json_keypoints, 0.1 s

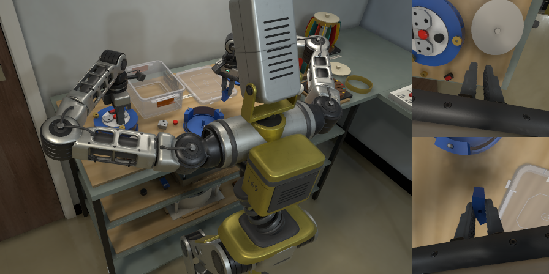R 467 -144 922, 0 0 -100, 84 55 0, 17. L 372 311 982, 0 0 -100, -100 -2 0, 12. Base. Camera -514 495 1705, 65 -37 -66, -44 -89 7
{"right": {"points": [466.9, -145.0, 1041.6, 451.5, -154.5, 921.6, 482.4, -134.3, 921.7]}, "left": {"points": [371.4, 310.8, 1102.5, 355.8, 310.2, 982.4, 387.6, 310.8, 982.5]}, "base": [0.0, 0.0, 0.000]}

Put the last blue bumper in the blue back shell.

{"right": {"points": [436.1, -105.8, 1072.6, 427.0, -109.7, 952.6, 445.8, -102.9, 952.6]}, "left": {"points": [371.4, 311.0, 1102.4, 355.8, 310.4, 982.4, 387.6, 310.9, 982.5]}}
